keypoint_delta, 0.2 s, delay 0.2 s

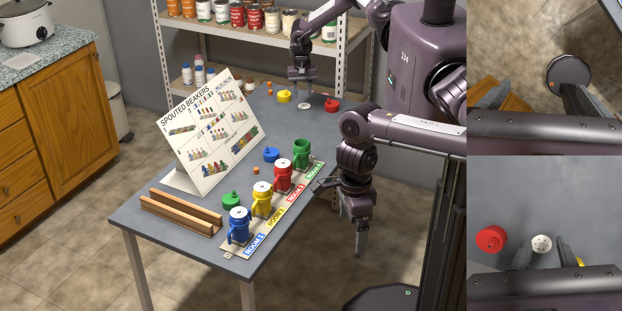R 190 1100 1942, 0 100 -1, -100 0 2, 40. L 201 884 925, 0 100 0, -12 0 99, 110. Base. Camera 1183, -5 58 82, 100 8 0

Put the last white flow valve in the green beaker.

R509516537498500491501500511 L500500500 B500500500
